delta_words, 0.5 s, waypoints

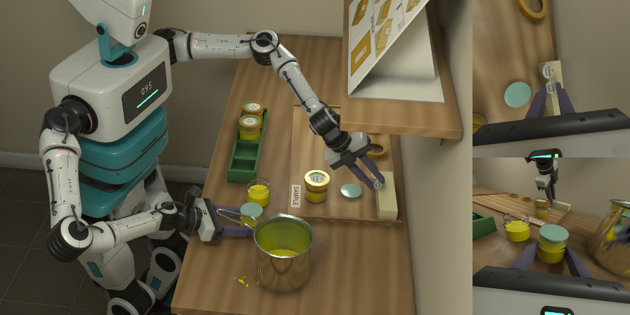R 32 1268 1335, 90 34 27, 29 0 -96, 65. L 391 1230 1462, 64 77 -7, 76 -64 -8, 26. Base. Camera 1290, -1 61 79, 100 1 0

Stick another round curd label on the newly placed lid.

R down 1 near 1 cw 1 close 11 L right 10 up 22 near 2 tipaway 0 B500500500
